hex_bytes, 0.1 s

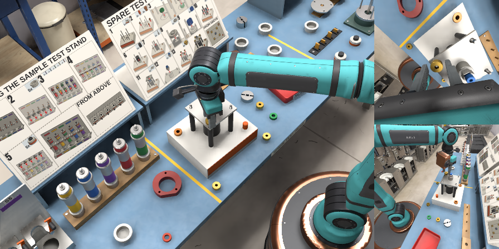R -7 1005 766, 0 100 0, -31 0 95, 38. Camera 1216, -6 80 60, 100 7 0

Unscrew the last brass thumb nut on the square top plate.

7FF803805800800800A72
